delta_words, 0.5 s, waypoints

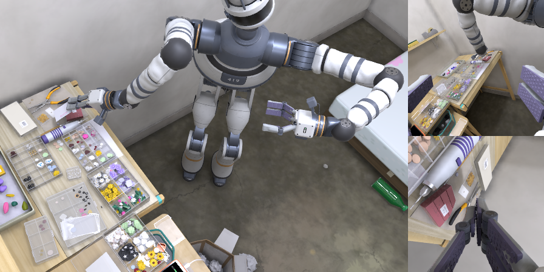R -306 1200 872, -88 46 15, -48 -87 -14, 0. L 311 987 726, -96 15 23, 27 41 87, 120. Camera 1285, 11 83 54, 99 -13 0

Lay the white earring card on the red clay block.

R right 20 down 9 away 29 tipaway 2 cw 7 tipleft 5 close 1 L right 0 tipaway 0
